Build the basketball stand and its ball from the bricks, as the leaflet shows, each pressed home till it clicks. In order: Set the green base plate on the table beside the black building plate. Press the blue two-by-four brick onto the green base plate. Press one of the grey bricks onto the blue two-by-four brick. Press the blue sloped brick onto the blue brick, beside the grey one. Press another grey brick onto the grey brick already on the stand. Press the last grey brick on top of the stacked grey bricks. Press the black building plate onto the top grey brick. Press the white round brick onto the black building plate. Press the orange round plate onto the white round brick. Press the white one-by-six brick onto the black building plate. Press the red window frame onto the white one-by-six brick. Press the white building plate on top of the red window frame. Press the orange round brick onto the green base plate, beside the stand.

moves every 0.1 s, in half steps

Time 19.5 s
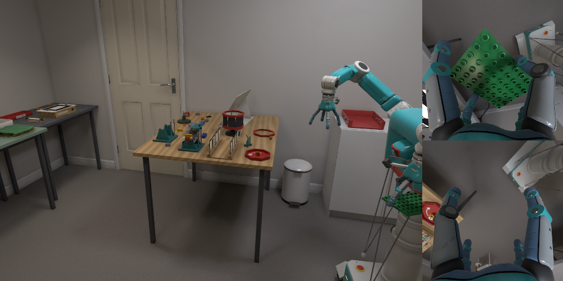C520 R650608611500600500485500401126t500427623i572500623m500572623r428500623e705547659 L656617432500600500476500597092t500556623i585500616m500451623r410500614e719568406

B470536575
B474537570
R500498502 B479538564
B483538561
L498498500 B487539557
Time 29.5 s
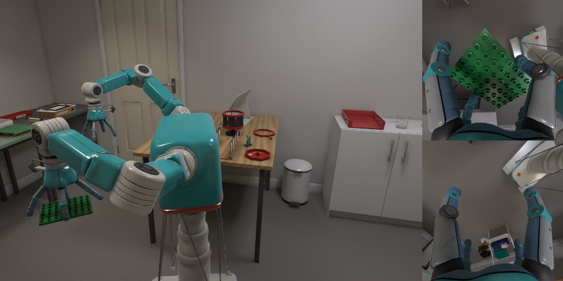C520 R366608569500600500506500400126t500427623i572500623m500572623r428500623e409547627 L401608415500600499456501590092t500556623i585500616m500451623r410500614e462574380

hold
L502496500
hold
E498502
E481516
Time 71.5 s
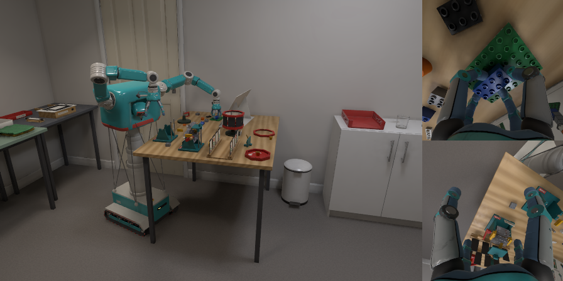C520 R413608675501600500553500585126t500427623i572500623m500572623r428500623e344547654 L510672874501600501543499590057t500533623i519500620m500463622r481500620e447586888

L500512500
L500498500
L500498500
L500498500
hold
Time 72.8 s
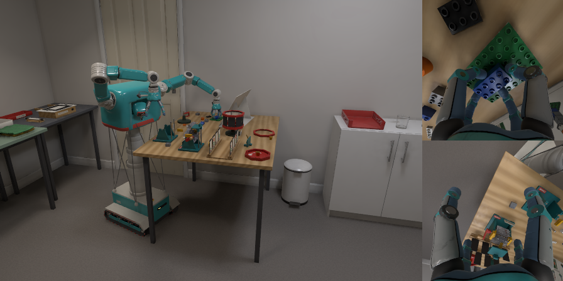C520 R413608675500600500553500585126t500427623i572500623m500572623r428500623e344547654 L510671874500600501543500590065t500538623i523500621m500459623r476500621e447586888

Lt500510500i521500502m500490501r479500502
Lt500506500m500490500
Li510500501m500498500r490500501
Lm500503500r494500500
Lm500505500r495500500
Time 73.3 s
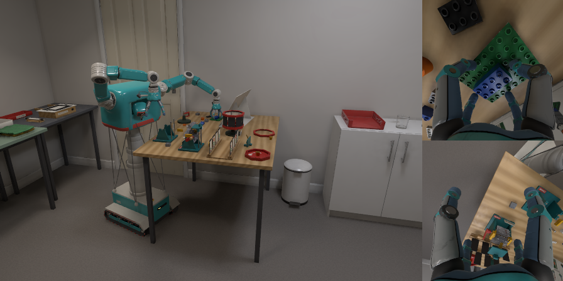C520 R413608675500600500553500585126t500427623i572500623m500572623r428500623e344547654 L510671874500600501543500590081t500545623i544500623m500451623r456500623e447586888

Lr497500500
Lr499500500
hold
L499494502r501500500
L499480502
L500464500
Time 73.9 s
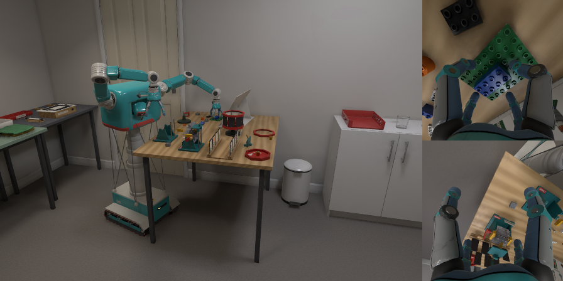C520 R413608675500600500553500585126t500427623i572500623m500572623r428500623e344547654 L510669874500600501543499590078t500545623i545500623m500454623r454500623e446585888

L498456499
L497460501
L499474502
hold
hold
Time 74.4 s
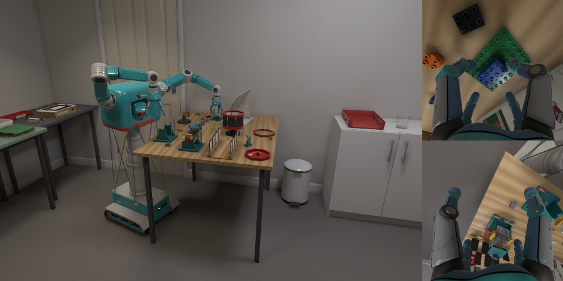C520 R413608675500600500553500585126t500427623i572500623m500572623r428500623e344547654 L510662874500600501543499590078t500545623i545500623m500454623r455500623e444582889

hold
L494470498500498500500t500491500i492500500m500508500r508500500
L485448490500496500500t500488500i488500500m500512500r512500500
L456466464500490500500t500488500i488500500m500512500r512500500
L425500439500486500500t500489500i488500500m500512500r512500500
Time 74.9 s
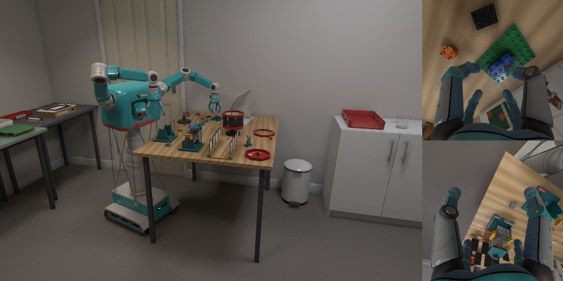C520 R413608675500600500553500585126t500427623i572500623m500572623r428500623e344547654 L504656869500600501538499592056t500534623i535500623m500464623r465500623e441578891

L411514427498484499500t500496499i494500499m500505499r505500499
L413520429498484499500t500488497i483500495m500517495r517500495
L437536449500486500500t500499500i498500500m500502500r502500500
L467546474499490502500t500491498i486500496m500514496r514500496
L487534491t500503502i504500502m500497502r496500502
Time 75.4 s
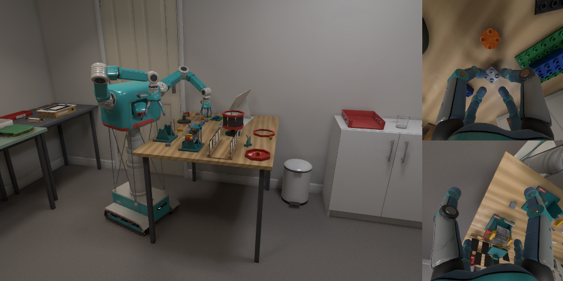C520 R413608675500600500553500585126t500427623i572500623m500572623r428500623e344547654 L487665855500600500527500596034t500524622i522500621m500477621r478500621e436575892

Lt500502501
hold
hold
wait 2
L500496500
L502496501
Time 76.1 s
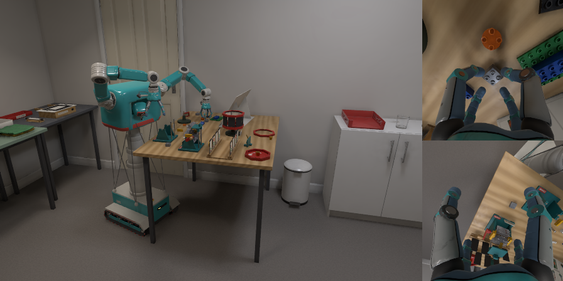C520 R413608675500600500553500585126t500427623i572500623m500572623r428500623e344547654 L487666855499600500527500596041t500528623i527500623m500473623r472500623e437575892

hold
hold
hold
L498512499
L498526499
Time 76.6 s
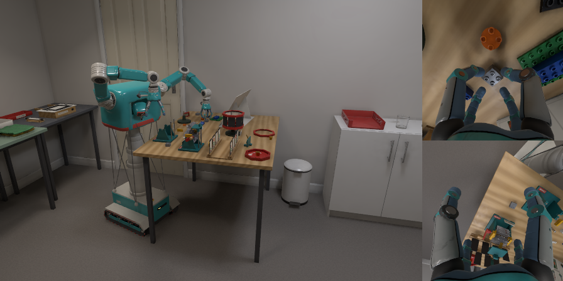C520 R413608675500600500553500585126t500427623i572500623m500572623r428500623e344547654 L487668855499600500527500596042t500528623i527500623m500473623r472500623e437576892

L498528499
L498522499
L499512502
hold
hold
hold
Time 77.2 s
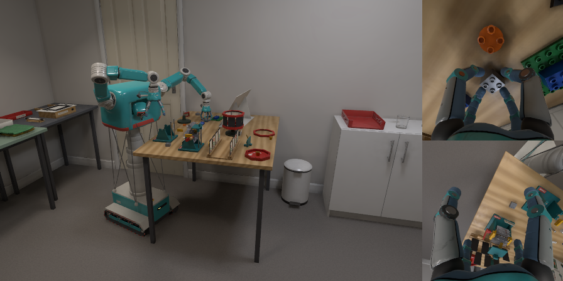C520 R413608675500600500553500585126t500427623i572500623m500572623r428500623e344547654 L487672855499600500527500596042t500528623i527500623m500473623r472500623e439578892

L499498497t500492500i496500500m500507500r508500500
L499498494t500490500m500509500r510500500
Lt500495500i496500500m500504500r507500500
Lt500495500i495500500m500505500r505500500
Lt500501500m500499500r499500500
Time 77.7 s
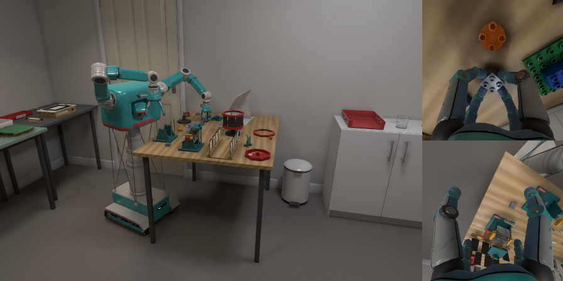C520 R413608675500600500553500585126t500427623i572500623m500572623r428500623e344547654 L487672854499600500527500596029t500521623i522500623m500478623r479500624e440578891

Li495500500
Lt500495498i494500498m500507497r508500497
Lt500485493i482500491m500520490r521500490
Lm500520491
Lt500486493i481500490m500521490r521500489
Lt500484492i479500488m500523488r524500487
Lt500483491i477500487m500524487r525500486
hold
L500496500i478500488
hold
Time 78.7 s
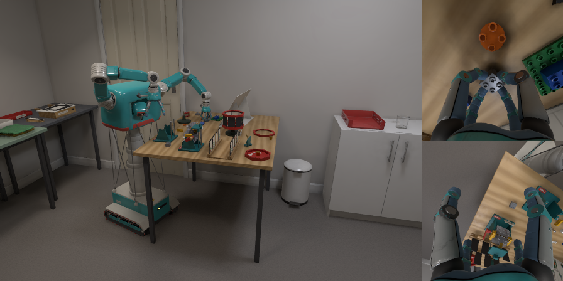C520 R413608675500600500553500585126t500427623i572500623m500572623r428500623e344547654 L487672854499600500527500596026t500519623i519500622m500480622r480500623e440578891

L502496501500502500500
L515484514500504500500
L532470528500506500500
L549458542500510500500
L561450549500512500500
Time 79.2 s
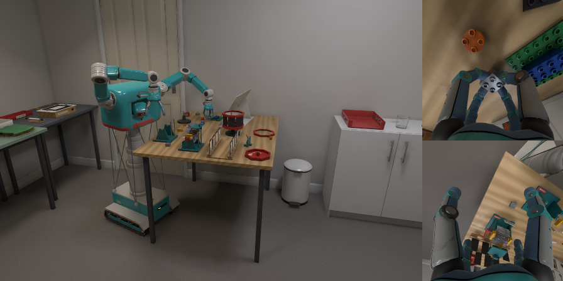C520 R413608675500600500553500585126t500427623i572500623m500572623r428500623e344547654 L494667860499600500532500595026t500519623i519500622m500480622r480500623e439578891

L566446553500514500500
L561454552500514500500
L542488537501512498500
L521522519501510498500
L507522507
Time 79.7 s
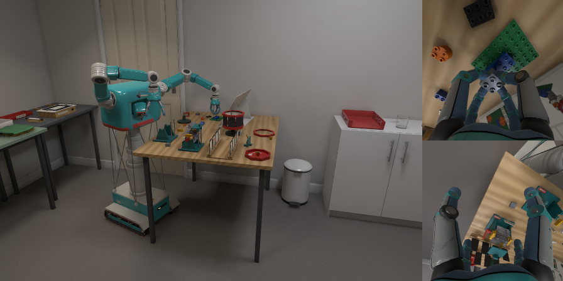C520 R413608675500600500553500585126t500427623i572500623m500572623r428500623e344547654 L508661871500600500543500591026t500519623i519500622m500480622r480500623e443581890

hold
Lm501524487
Lm501524487
L499500502
L500506500
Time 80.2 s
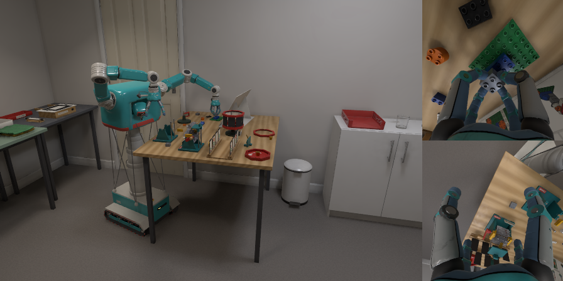C520 R413608675500600500553500585126t500427623i572500623m500572623r428500623e344547654 L508663871500600501543500590026t500519623i519500622m500480622r480500623e443581890

L500510500m501524487
L500508500m501524487
L500504500m501524487
L498504499m501524487
L498504499m501524487
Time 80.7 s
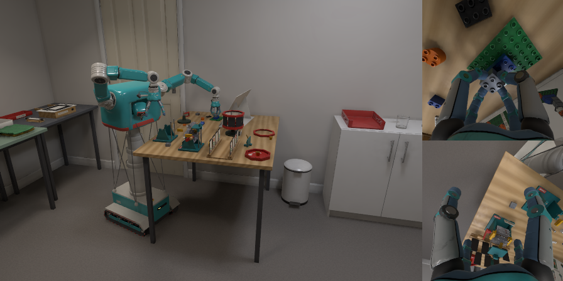C520 R413608675500600500553500585126t500427623i572500623m500572623r428500623e344547654 L508665871500600501543499590026t500519623i519500622m500480622r480500623e444582889

L497500501m501523487
L497500501t500481490i475500486m501527485r528500484
Lt500479488i472500483m501529482r531500480
L498500499t500477486i470500480m501532479r533500477
Lm501532479
L500500500m501532480r533500478
Lm501532479
L501500503i469500480m501532479
L499500502t500477486m502532479
Lm502533479r533500477
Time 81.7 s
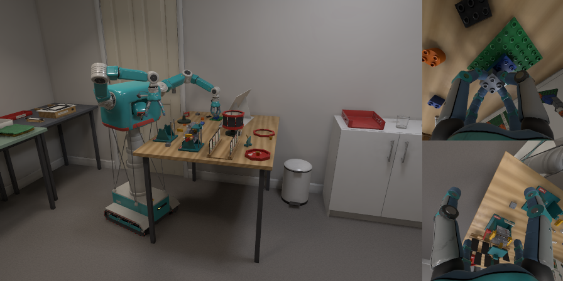C520 R413608675500600500553500585126t500427623i572500623m500572623r428500623e344547654 L508665871500600501543500590025t500519622i519500622m500480622r481500622e444583889

L498508499m502532479
L498514499m502532479
L498520499m502532479
L498526499m502532479
L498526499i469500478m500533478
L498524499r533500477
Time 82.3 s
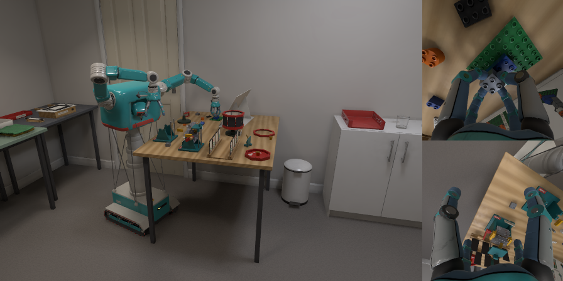C520 R413608675500600500553500585126t500427623i572500623m500572623r428500623e344547654 L508666871501600501543499590025t500518622i519500622m500480622r481500622e444583889

L498514499t500476485
L498502499i469500479
L498502499
L498502499
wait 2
L499500502
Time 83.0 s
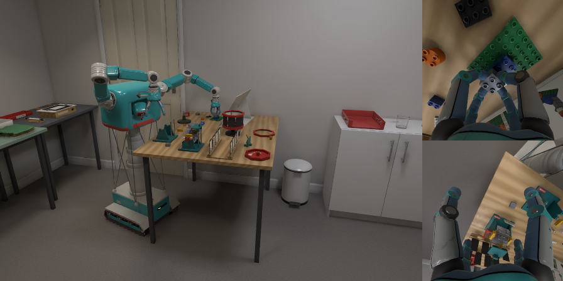C520 R413608675500600500553500585126t500427623i572500623m500572623r428500623e344547654 L508665871500600501543499590025t500518622i519500622m500480622r481500622e444583889

L499498502
L500494500
hold
Lt500481490i475500486m500527485r527500484
L500500500t500483491i477500488m500525487r525500486
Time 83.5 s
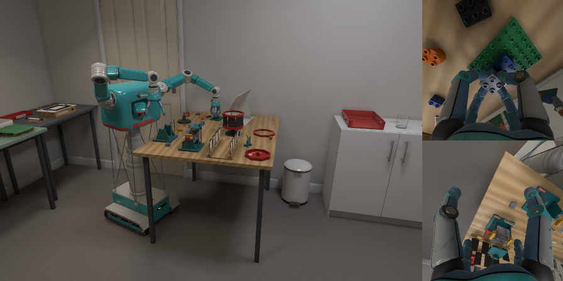C520 R413608675500600500553500585126t500427623i572500623m500572623r428500623e344547654 L508665871500600501543500590025t500519622i519500622m500480622r481500622e444583889

L500502500
L499504502i477500487m500525486
L496502502
Lt500482490i475500485m500527484r527500484
Lt500479489i472500483m500530482r530500482
L498500499t500477487i470500480m500532479r533500478
Lt500476485i468500478m500534477r534500476
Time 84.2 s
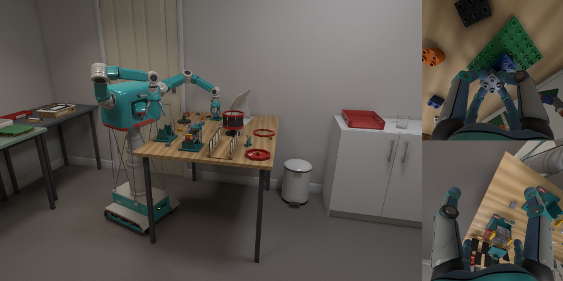C520 R413608675500600500553500585126t500427623i572500623m500572623r428500623e344547654 L508665871500600501543499590025t500519622i519500622m500480622r481500622e444583889

L501500498t500476486i469500479m500533478r534500477
L500500500t500477486r533500477
L501500503
hold
L498500503
hold
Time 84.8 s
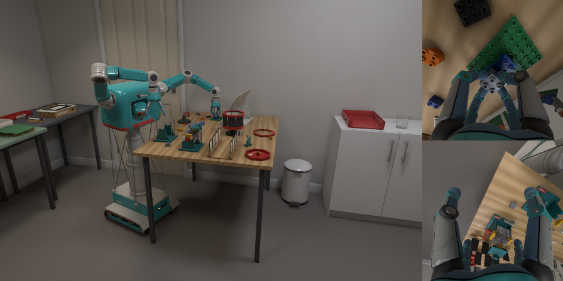C520 R413608675500600500553500585126t500427623i572500623m500572623r428500623e344547654 L508665871500600501543500590025t500519622i519500622m500480622r481500622e444583889

L497502501
L498508499
L498516499
L497522501
L498524499
L498524499
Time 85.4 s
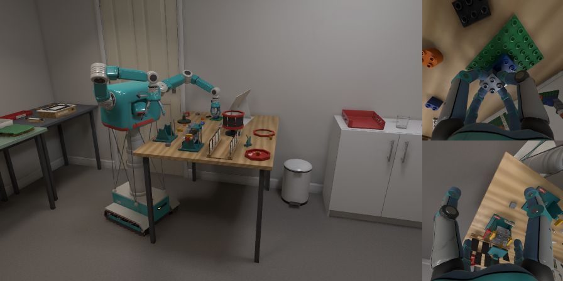C520 R413608675500600500553500585126t500427623i572500623m500572623r428500623e344547654 L508667871501600501543499590025t500518622i519500622m500480622r481500622e445583889

L498520499
L498508499
L498498499
L498496499
hold
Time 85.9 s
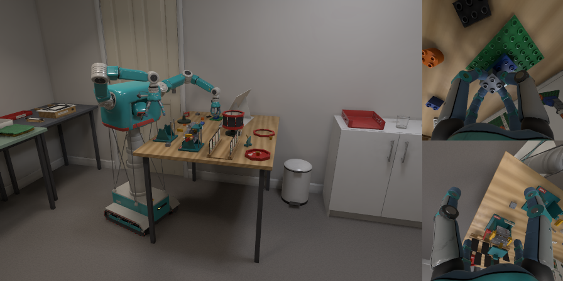C520 R413608675500600500553500585126t500427623i572500623m500572623r428500623e344547654 L508666871500600501543499590025t500518622i519500622m500480622r481500622e444583889

Lt500481490i475500486m500527485r527500484
Lt500483491i477500487m500525486r525500486
Lt500487493i482500491m500519490r520500490
Lt500495498i493500497m500507497r507500497
Lt500501500i501500500m500499500r499500500
Lt500502500i502500500m500498500r498500500
L499498502t500503500i503500500m500498500r498500500
Lt500504500i503500500m500497500r497500500
Lt500507500i507500500m500493500r493500500
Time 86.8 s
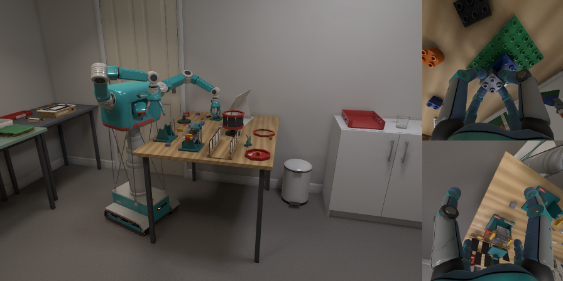C520 R413608675500600500553500585126t500427623i572500623m500572623r428500623e344547654 L508666871500600501543500590032t500523623i523500622m500477623r477500623e444583889

hold
Lm500496500
Lt500502500
L498494499
L498482499m500499500
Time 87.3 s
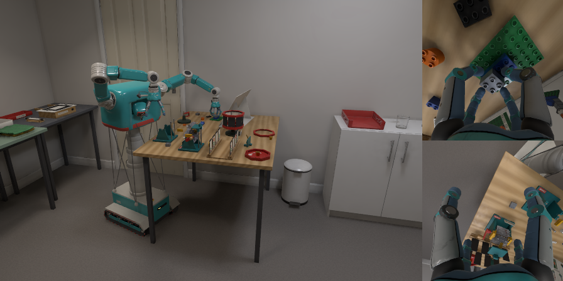C520 R413608675500600500553500585126t500427623i572500623m500572623r428500623e344547654 L508666871500600501543500590044t500529623i529500622m500471623r471500623e444583889

L500466500
L499460502
L499462502
L500476500
L500490500
